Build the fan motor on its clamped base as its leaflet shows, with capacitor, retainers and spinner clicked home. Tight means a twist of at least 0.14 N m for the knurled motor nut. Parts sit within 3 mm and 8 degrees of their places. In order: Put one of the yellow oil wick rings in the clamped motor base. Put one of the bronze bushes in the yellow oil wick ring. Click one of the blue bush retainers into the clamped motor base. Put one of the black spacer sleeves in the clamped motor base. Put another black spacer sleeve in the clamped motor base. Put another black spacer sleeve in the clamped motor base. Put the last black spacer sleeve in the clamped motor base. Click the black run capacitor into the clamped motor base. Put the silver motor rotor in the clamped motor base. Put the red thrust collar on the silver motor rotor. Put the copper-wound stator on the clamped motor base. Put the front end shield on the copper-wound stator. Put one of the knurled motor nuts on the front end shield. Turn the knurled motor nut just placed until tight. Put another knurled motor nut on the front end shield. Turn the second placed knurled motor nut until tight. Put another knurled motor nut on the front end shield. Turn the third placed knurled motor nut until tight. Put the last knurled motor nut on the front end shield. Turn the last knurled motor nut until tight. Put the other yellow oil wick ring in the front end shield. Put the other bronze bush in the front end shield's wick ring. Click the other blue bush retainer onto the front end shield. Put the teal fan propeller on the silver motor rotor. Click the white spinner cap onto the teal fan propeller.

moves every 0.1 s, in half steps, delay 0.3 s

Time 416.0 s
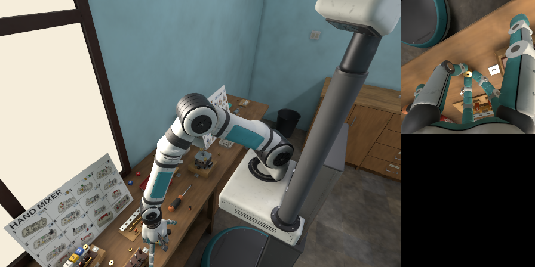C536 R457732368500600500407500536015t500485646i601467638m509512647r490513647l398467638e499577382

R502472501
R502464501
R502456501
R504440501
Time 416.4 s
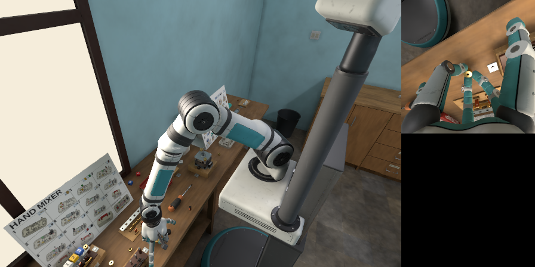C536 R457729368500600500407500536015t500485647i598468640m509512647r490513647l402468640e500575382

R505424504
R511416525500498500500
R522414560501496498500
R534428592501494498500
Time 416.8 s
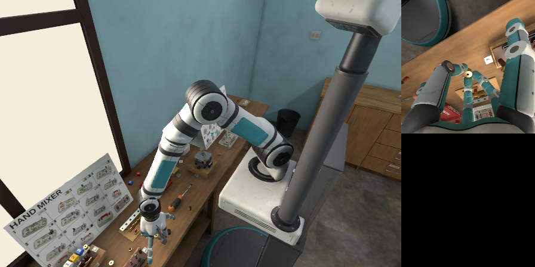C536 R457717368500600500407500536015t500485647i598468641m509512647r490513647l402468641e506568384

R542452612500494500500
R547468622500494500500
R546472624503492499500
R546472626503492499500
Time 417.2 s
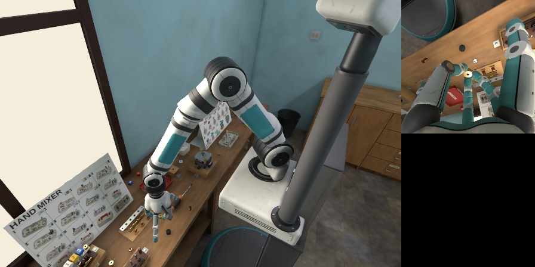C536 R462701384500600500405500533015t500485647i598468641m509512647r490513647l402468641e518555393

R546472626502492501500
R547470626502492501500
R547470626503492499500
R546472626503492499500
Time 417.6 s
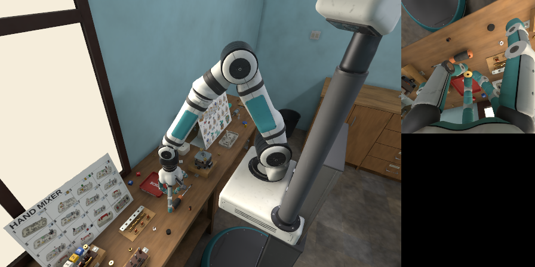C536 R472694411500600499404500527015t500485647i598468641m509512647r490513647l402468641e528548406

R546472626503492499500
R546472626503492499500
R546472626503492499500
R546476626503492499500
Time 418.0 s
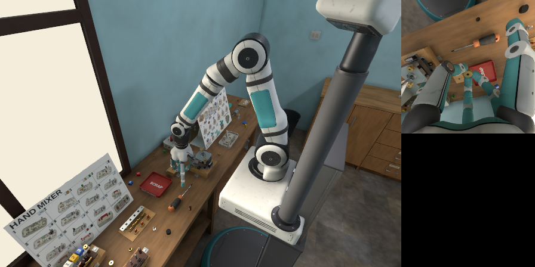C536 R482688439499600499402499521015t500485647i598468641m509512647r490513647l402468641e539544415

R546482626503492499500
R539510607503494499500
R526550570
R512570538503498499500
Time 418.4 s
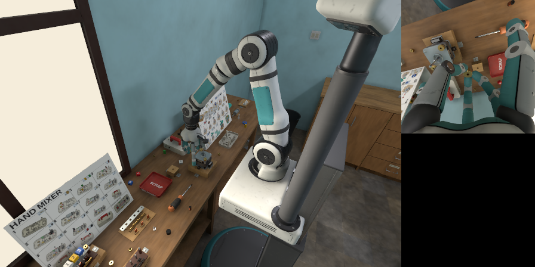C536 R492683466499600499401499515015t500485647i598468641m509512647r490513647l402468641e545544422

R504568514
R501554503
R502540501
R503526499r504497497l501500500
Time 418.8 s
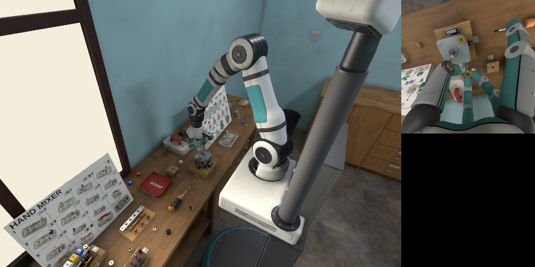C536 R497693480500600500401500512015t500485647i597468641m509512647r490513647l402468641e541548434

R503512499
hold
hold
hold
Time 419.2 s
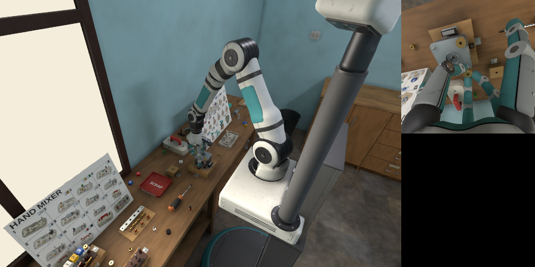C536 R497701479500600500401500512015t500485647i597468641m509512647r491513646l403468641e536553439

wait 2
R501500498
hold
Rm497496497r503498498
hold
R502498501
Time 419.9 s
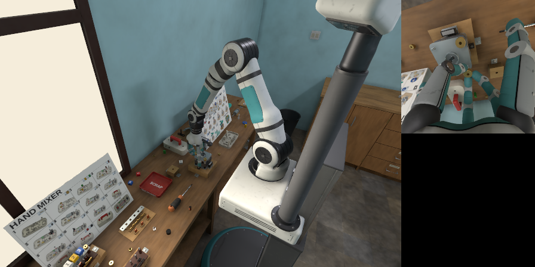C536 R497702479500600500401500512015t500485647i597468641m509512647r491513646l403468641e535553440

hold
R502500501
R502504501
R502508501
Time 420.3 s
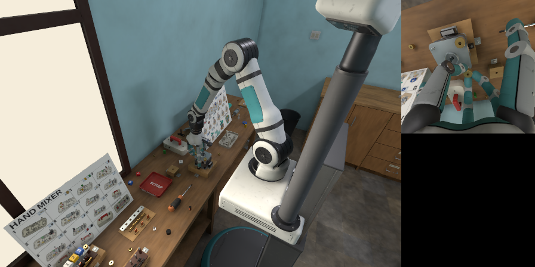C536 R497702479500600500401500512015t500485647i597468641m509512646r491513646l403468641e535553440

R502508501
R502508501
R503506499
R503506499
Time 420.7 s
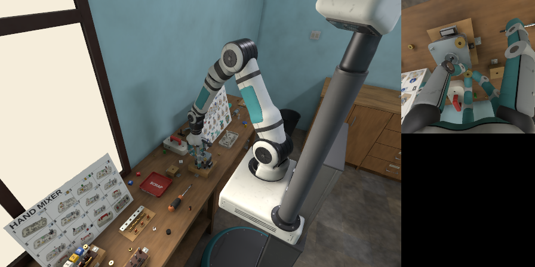C536 R497703480500600500401500512015t500485647i597468641m509512646r491513646l403468641e534554440

R503506499t500502499m498498499r501499500
Rt500501500m500499500r500499500
Rt500499500m500501500r500501500
Rm501501500
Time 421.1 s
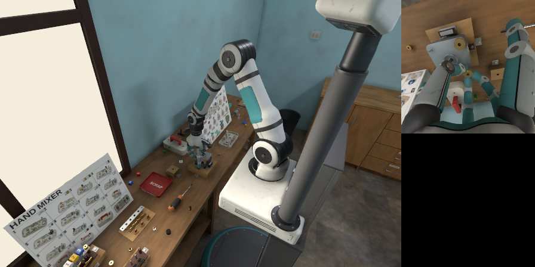C536 R497705480500600500401500512015t500485647i597468641m509512646r491513646l403468641e534555441

Rt500499499r500501499
Rt500499500m501501500r499501500
Rt500498500m501502500r499502500
Rm501502500
Rt500498500i507498495r499501500l492498495
Ri511497492m501501500l488496492
R502498501i511497492l488496491
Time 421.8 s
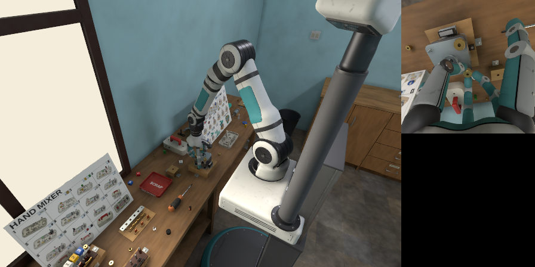C536 R497705479500600500401500512020t500482647i597468641m510514647r489515646l403468641e533555442

Ri508497494l492497493
Ri505498496l495498496
Ri503499497
Ri502499498
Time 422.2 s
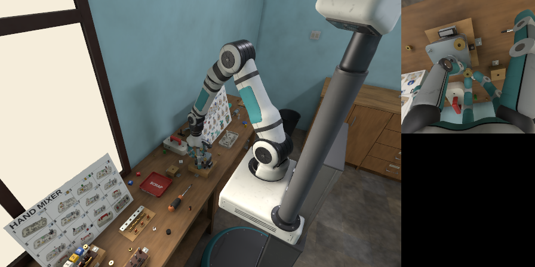C536 R497705480500600500401500512023t500481647i608465633m511516647r489516646l392465633e533555442

R503500499505498498500t500504500m498497500r501498500
R501502498518496491500t500505500m497496500r502497500
R497504497523512489500t500505500m497496500
R496502499513552492500t500505500r503496501l500500499
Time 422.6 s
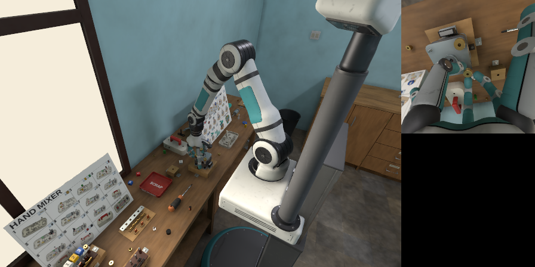C536 R497705480500600501401500512023t500481647i612464630m511516647r489516646l388463629e533555442

R499500502503586497500t500501499m500500499r503496500
R501498504502606501500t500504498m498498499r501499499
R501498503499614502500t500509495i497501503m496495497r502496496l499500499
R502498501499614502500t500513493i494502505m494492495r503493494l502501501
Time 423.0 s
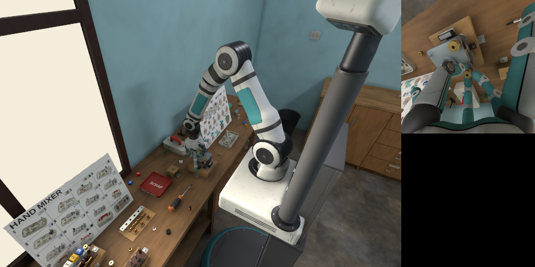C536 R497706479509599510407505537016t500484648i613463629m510512647r491514647l389464631e530556439

R501498503500614500500i494502505m493492495r504492495l504502504
R501498503500614500500i494502505r504492495l505502504
R503498503500600500500t500507496i498501502m496495497r503495497l501500501
R504498501500564500500t500501500i502499498m500499500r501499500l497499498
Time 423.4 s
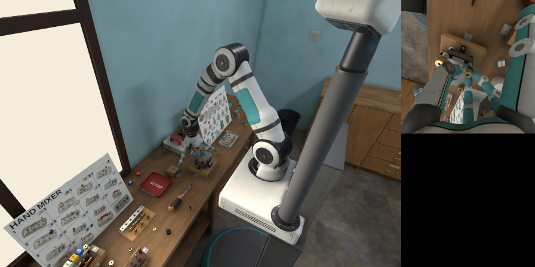C536 R497706480514599500468504595014t500486647i609464633m509512646r491513646l394465635e528558442

R503496499500512500500t500499500i504499497m501500500r500501500
R501498498500446500500m501501500
R501500498500400500500t500499499r499501499
R501498496500386500500m501501500
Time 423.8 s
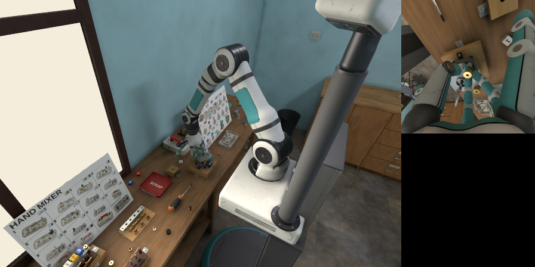C536 R497706480512599492528504596015t500485647i607465634m509512647r491514646l395466636e529559445

R501498496500384500500t500496500m503504500r498504500
R503498497500384500500m502503500r498503501
R503498497500386500500t500504500i503499497m497497500r500499501l492497493
R504498499500388500500r501497501
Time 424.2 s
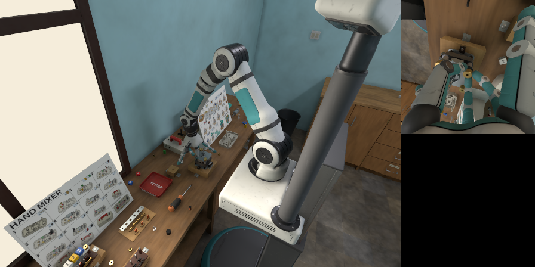C536 R497706480514599502456504590018t500483647i610464632m510513647r490515646l395466636e528558442

R504500499500416500500t500506499r502496500
R502498501500496500500t500501499m496495499r503495500
R499498502500570500500m499499499r503495500
R499500502500602500500t500505498m497496498r501498499
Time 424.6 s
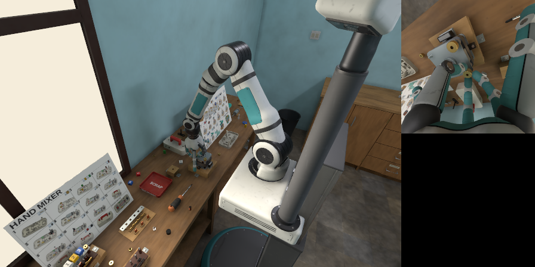C536 R497706480508599512404505526017t500485647i612464630m509513647r489515647l389464631e530556439

R501500503500612500500t500510496i496501504m495495496r502497497l502501502
R503498503500614500500t500514493i494502505m493492494r505494494l505502505
R503498503499614502500i494502505r505493495l508503507
R503498503499614502500i494502505m492491494l508502506
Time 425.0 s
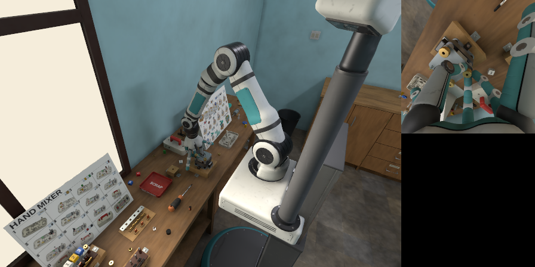C536 R496706480513599506429505570015t500484647i613463629m509511647r491513647l388463630e529557440

R503498503500604500500t500508496i498501502m495494496r503495497l503501502
R504498501500568500500t500502499i501499499m499499499r501499499l497499497
R503498499500518500500t500499500i503499497m501500500r500501500
R503498499500452500500m500501500l497499498
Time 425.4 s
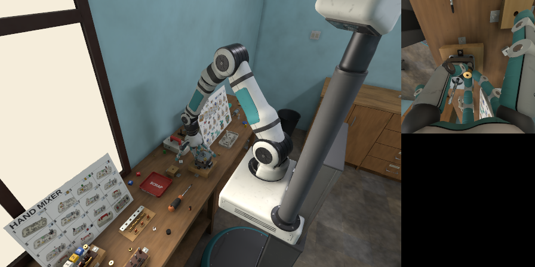C536 R497706480512599494509504600013t500486647i606466635m509511647r491513646l396466637e529559444

R501498498500404500500t500499500m500501500r499501500
R501498496500386500500t500499500l499500500
R501498496500384500500t500496500m502503500r498503500l499500499
R503498497500384500500t500495499i502499499m503504499r497503500l498499498
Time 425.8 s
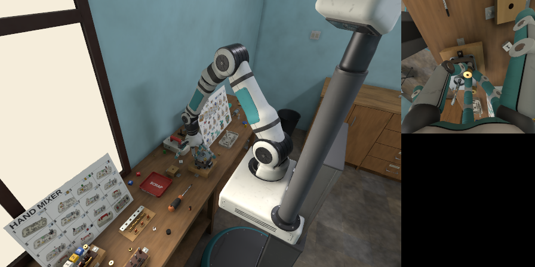C536 R497706480513599495502505600017t500484647i608465633m510513648r490514647l392465633e529559444

R503498499502384501500t500505499i504499496m498498499r501497500l495498495
R503498499502388501500t500506499m499499499
R505500498500410500500m499500500r503496500
R502498501500488500500t500499500r503496500
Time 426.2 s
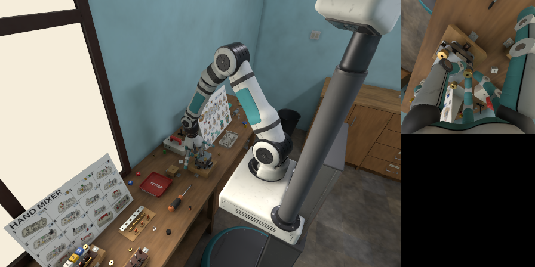C536 R497706480512599507423504563024t500480647i610464632m511515647r488517647l392465634e529557440

R499498502500564500500t500503498m499498499r502498498
R499500502500600500500t500508496i500500501m497495497r503495496l498500499
R501500503500612500500t500513493i497501503m494492495r504493495l502501502
R501498503500616500500i494502505m495493496r503492496l505502504
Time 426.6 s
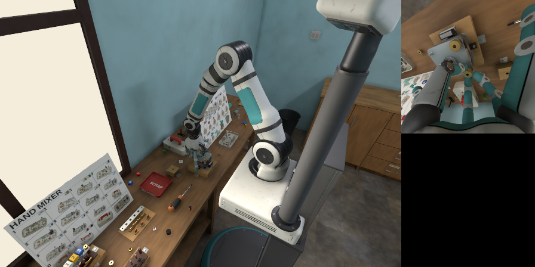C536 R497706480508599511406504534017t500483647i612464629m510515647r491513647l391464632e530555439

R501498503499616502500i494502505r502491496l506502505
R503498503499614502500i494502505l506502505
R504498501500604500500t500508496i496501503m498496498r502493497
R502498501500570500500t500502499i501500499m499499499r501498499l499500499
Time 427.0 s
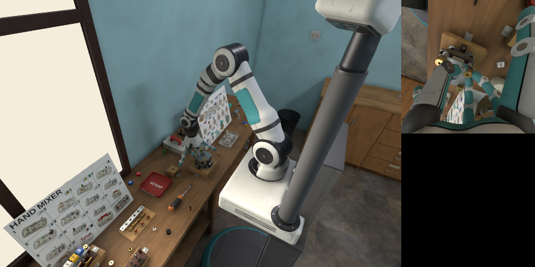C536 R497706480514599501465504593013t500486646i608465633m508512645r493514646l393466635e528558442

R503498499500524500500t500499500i503499497m500501500r500501500l497499497
R503498499500460500500i504499497
R501498496500406500500t500499500m501501500r499500500
R501498496500386500500r499501500
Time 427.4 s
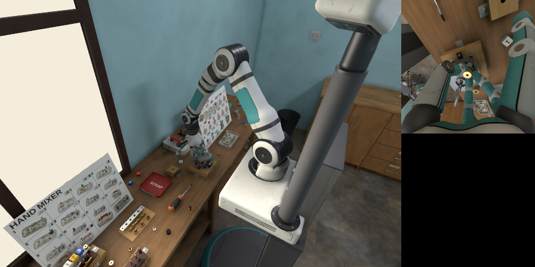C536 R497706480511599492527504596015t500485647i605466635m509512645r493514646l397467638e529559445

R503498497500384500500t500497499m502502499r498502499l496499497
R503498499500384500500m501502499r498503499
R503498499500386500500t500503500i504498497m500500501r500497500l490496491
R503498497500388500500t500504501
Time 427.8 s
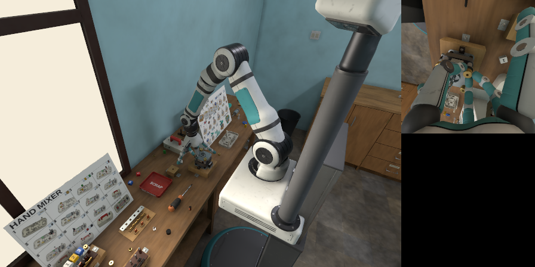C536 R497706480514599501460504592018t500484647i609465632m509514646r491515647l398467638e528558442

R503500497500404500500m499498502l492497493
R502498501500478500500t500499500m498496500r502496500
R501498503500558500500m497496500r499500500
R499500502500600500500t500500499m497495499r499500499
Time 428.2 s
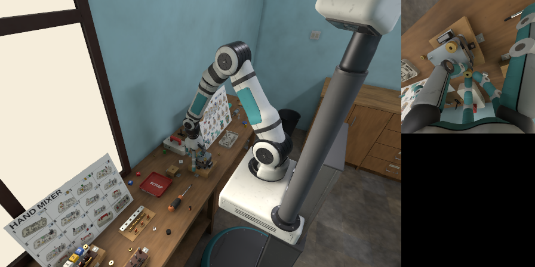C536 R497706479508599511404504529018t500484647i612463629m510514646r490514647l392465634e530556439

R501500503500612500500t500503499m499499499r501497499
R503498503500614500500t500507497i499501501m497497497r504494497l501500501
R503498503500614500500t500511495i495502504m494495495r506492496l505502504
R503498503500614500500t500512494i494502505m492493494r506491495l508503507
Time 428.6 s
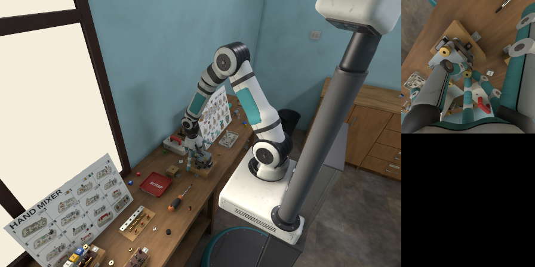C536 R496706480512599507426504567016t500483647i613463629m509511647r490513646l387463629e529557440

R504498501500608500500t500508496i497501503m494495496r505493496l504501504
R504498501499576502500t500502499i502499499m498498499r501498499l498499498
R504498499499538502500t500499500i504499497m500501500r499500500l495498495
R503498499500516500500t500499500m501501500r499501500
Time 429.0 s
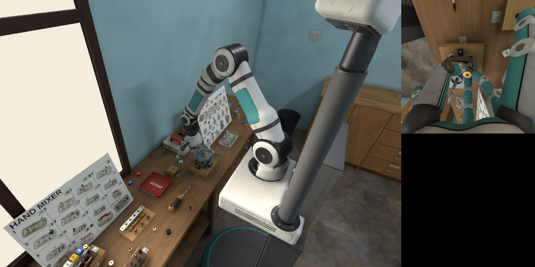C536 R496706480513599495505504600014t500485646i608465633m510511646r491513647l393465634e528559443

Rt500499500m500501500
Rt500498500m500501500r499501500
Rt500497500m501503500r498502500
Rt500495500m503506500r496504500
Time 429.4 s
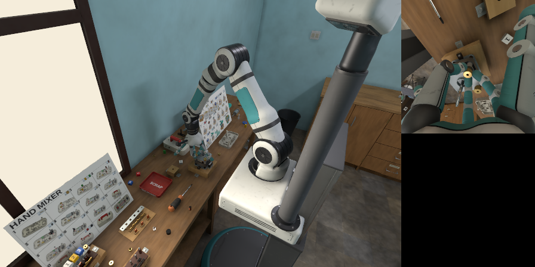C536 R497706480511599492533504594017t500483647i611464631m511512647r491514647l393465634e529559445

Ri501500499m502506500r497503500l496499497
Rm501503500
R502498501500492500500t500501500i501499499m499500500r500499500l496499496
R503498499500450500500l497499497
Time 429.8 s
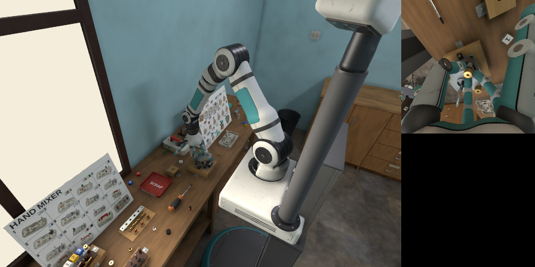C536 R497706480511599492532504595025t500479647i612464630m513516647r488517647l392465634e529559445

R501500498500406500500
R501498498500388500500
R501498496500384500500
R503498497500384500500
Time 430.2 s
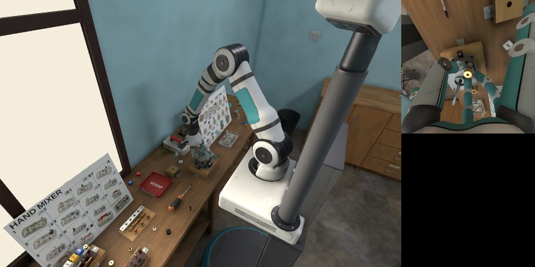C536 R497706480513599495506505600026t500479647i613463629m513517647r487517647l388464630e529559444

R503498499502386501500t500502500m499499500r502498500
R503498497500390500500t500506500m497496500r504496500
R505500498500400500500r504496500
R502500501500464500500t500506500m497496500r504495500
